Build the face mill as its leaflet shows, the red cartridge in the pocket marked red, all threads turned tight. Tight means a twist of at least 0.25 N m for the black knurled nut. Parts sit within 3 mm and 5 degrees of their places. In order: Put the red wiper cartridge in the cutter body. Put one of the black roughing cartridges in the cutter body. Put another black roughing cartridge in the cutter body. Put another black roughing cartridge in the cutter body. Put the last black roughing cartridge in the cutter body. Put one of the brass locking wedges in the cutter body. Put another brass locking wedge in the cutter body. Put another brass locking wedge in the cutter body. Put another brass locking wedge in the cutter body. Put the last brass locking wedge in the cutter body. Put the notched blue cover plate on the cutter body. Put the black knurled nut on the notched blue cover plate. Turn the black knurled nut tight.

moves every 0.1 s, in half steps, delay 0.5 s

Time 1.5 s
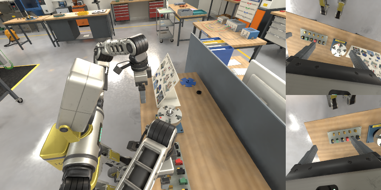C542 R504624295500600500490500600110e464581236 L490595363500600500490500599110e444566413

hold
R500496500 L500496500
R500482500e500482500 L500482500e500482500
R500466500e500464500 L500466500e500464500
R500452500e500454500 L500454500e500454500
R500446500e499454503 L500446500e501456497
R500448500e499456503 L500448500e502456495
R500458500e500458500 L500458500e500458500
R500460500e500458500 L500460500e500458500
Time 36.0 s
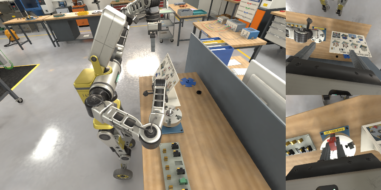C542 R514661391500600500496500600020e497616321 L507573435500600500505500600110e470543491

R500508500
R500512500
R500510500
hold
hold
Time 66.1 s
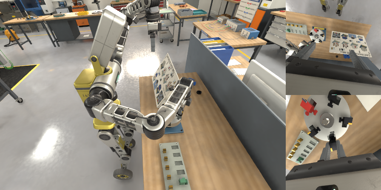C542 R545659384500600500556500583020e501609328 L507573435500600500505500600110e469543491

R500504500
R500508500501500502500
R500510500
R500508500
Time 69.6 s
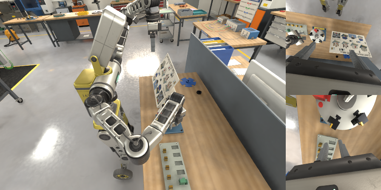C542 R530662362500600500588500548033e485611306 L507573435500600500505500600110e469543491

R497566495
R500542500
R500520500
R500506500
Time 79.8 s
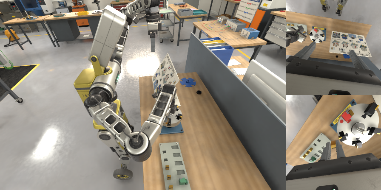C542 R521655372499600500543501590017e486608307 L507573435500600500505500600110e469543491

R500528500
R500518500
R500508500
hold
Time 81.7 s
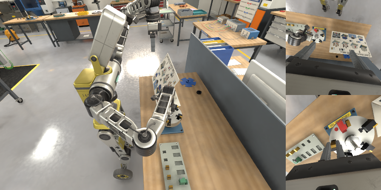C542 R522664378500600500527500596017e491612313 L507573435500600500505500600110e469543491

R500522500
R500514500
hold
R500502500500500500516
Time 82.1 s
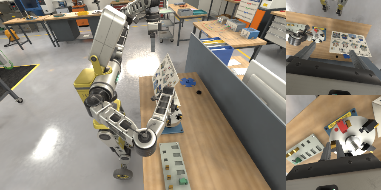C542 R522666378500600500527500596017e491612313 L507573435500600500505500600110e469543491

hold
hold
hold
R500496500
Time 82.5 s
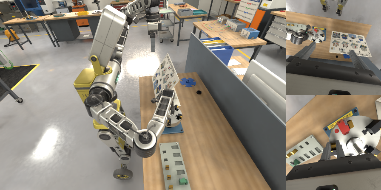C542 R522670378500600500527500596017e491614313 L507573435500600500505500600110e469543491

R500484500
R500472500
R500464496500502500500
R498466488500508500500
R496478459500524500500
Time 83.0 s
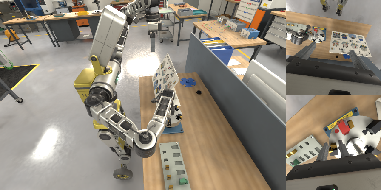C542 R522670378500600500527500596033e491614313 L507573435500600500505500600110e469543491

R494492429500542500500
R492500400500558500500
R491502385500570500500
R490504379500574500500
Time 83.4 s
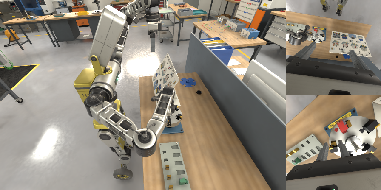C542 R522665378500600500528500596033e491612313 L507573435500600500505500600110e469543491

R489510377500574500500
R491528376498574501500
R492548378498574501500
R492564391500566500500
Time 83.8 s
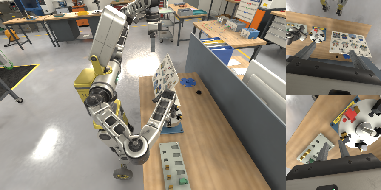C542 R521662365500600500553500585033e482611304 L507573435500600500505500600110e469543491

R492574409500554500500
R495576444500534500500
R498572474498516501500
R500558491
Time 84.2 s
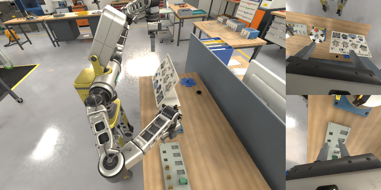C542 R519664342500600501586499550033e463612292 L507573435500600500505500600110e469543491

R501544497499500498500
R501526502
R501512502
hold
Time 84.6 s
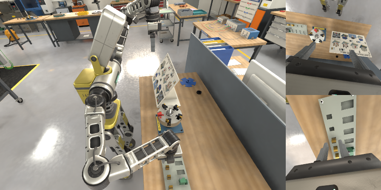C542 R517680319500600501600500506033e452614288 L507573435500600500505500600110e469543491

hold
hold
R500500500500500500467
hold
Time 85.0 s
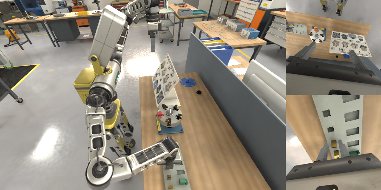C542 R516690318500600500600500504033e453616289 L507573435500600500505500600110e469543491

hold
hold
R500494500
R500480500
R501454502500502500500e495480496
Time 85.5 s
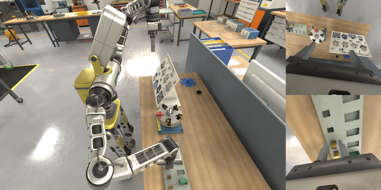C542 R517690318500600500600500504028e453616289 L507573435500600500505500600110e469543491

R501424506500506500500
R508404523500522500500
R517396552501546502500
R527398581501570502500
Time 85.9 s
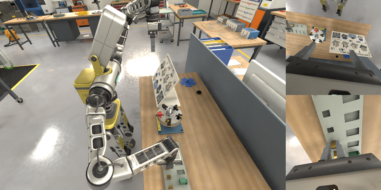C542 R517689318500600500600500504017e453616289 L507573435500600500505500600110e469543491

R536404601500588500500
R539424611500598500500
R539452615501604502500
R539478615501606502500
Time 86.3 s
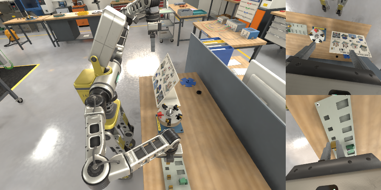C542 R518673322501600500600499492017e453612288 L507573435500600500505500600110e469544491

R540492614500604500500e587490569
R540498614499604498500e583490578
R540500617499604498500e577490586
R539500615502604499500e569492590 Le502502499
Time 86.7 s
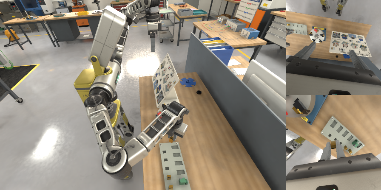C542 R525654343500600500575500434017e469609295 L507573435500600500505500600110e469543491

R539500615502604499500
R537500607500598500500
R534498598500588500500
R524506571502568499500
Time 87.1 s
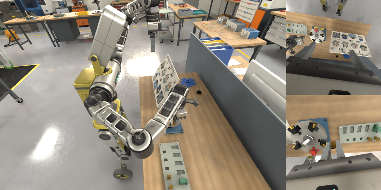C542 R534653367500600499508499400017e488607309 L507573435500600500505500600110e469543491

R514516540501540497500
R506528515500516500500
R502540504500504500500
R502540499
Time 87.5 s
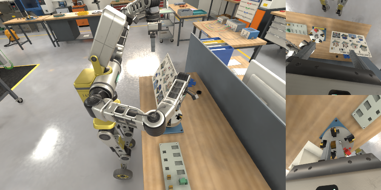C542 R543652391499600500440499420017e502605329 L507573435500600500505500600110e470543491

R499528498
R499514498
hold
hold
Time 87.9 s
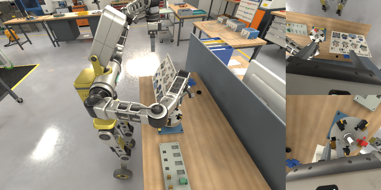C542 R545657399500600500422500438017e505606339 L507573435500600500505500600110e470543491

hold
hold
R499500503
R499504503
